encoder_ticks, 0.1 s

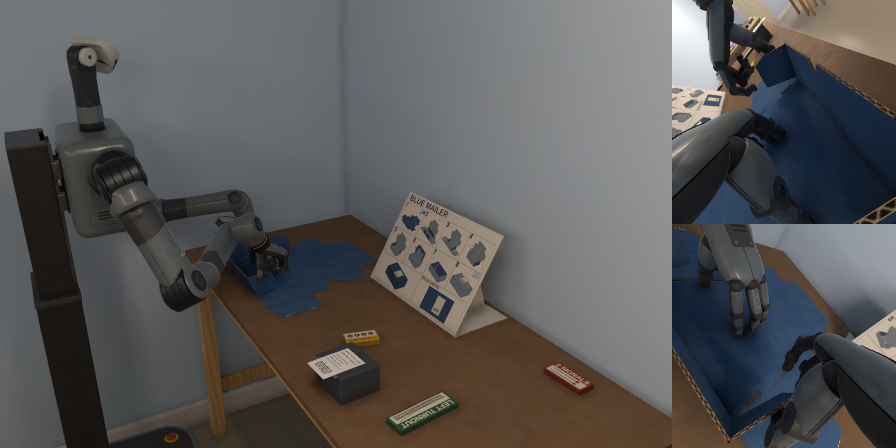R joints 14 31 -51 110 10 -66 38, 486 -52 857, -4 -4 -100, 92 39 -5, 29, tips 17 15 108, 27 77 109, 6 44 75, -13 40 67. L joints 10 21 -20 96 53 -72 -65, 511 125 816, 15 -1 -99, -11 99 -2, 96, tips 17 12 122, 29 -107 123, 6 -108 125, -18 -107 121. Torso joints 742. Base. Camera -112 -1750 1759, 40 83 -38, 90 -44 -2
2209,2403,1473,3303,2157,1295,2478,29,17,15,108,27,77,109,6,44,75,-13,40,67,2159,2286,1818,3142,2655,1227,1306,96,17,12,122,29,-107,123,6,-108,125,-18,-107,121,742,0,0,2048

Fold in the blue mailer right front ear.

2242,2350,1456,3246,2144,1292,2491,28,17,16,108,27,77,109,6,44,75,-13,40,66,2170,2278,1804,3106,2642,1235,1309,87,19,8,123,29,-105,124,6,-109,125,-18,-107,121,741,0,0,2048
